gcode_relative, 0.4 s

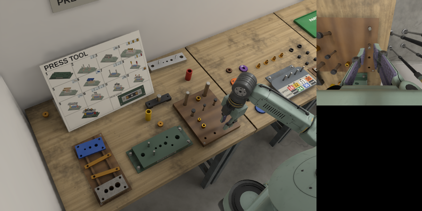R 500 -271 934, 0 0 -100, -99 16 0, 22. Base. Camera 250 397 1931, 40 -41 -82, -65 -76 6

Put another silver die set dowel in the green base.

G91 G1 X0.1 Y0.6 Z-15.8
